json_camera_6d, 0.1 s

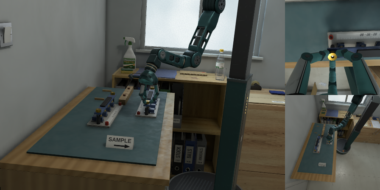R 24 28 1592, -5 96 28, 63 -19 76, 22, tips 0 -19 152, 17 10 152, -17 10 153. Base. Camera 1409, 5 -96 -27
{"arm": {"position": [0.024, 0.028, 1.592], "rotation": [-0.778, -0.211, 0.592, 0.626, -0.186, 0.757], "gripper": 0.022, "thumb": [0.000, -0.019, 0.152], "index": [0.017, 0.010, 0.152], "middle": [-0.017, 0.010, 0.153]}, "base": [0.000, 0.000, 0.000]}

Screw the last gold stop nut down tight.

{"arm": {"position": [0.025, 0.027, 1.592], "rotation": [-0.946, -0.129, 0.298, 0.322, -0.251, 0.913], "gripper": 0.025, "thumb": [0.000, -0.021, 0.152], "index": [0.017, 0.010, 0.152], "middle": [-0.018, 0.011, 0.153]}, "base": [0.000, 0.000, 0.000]}
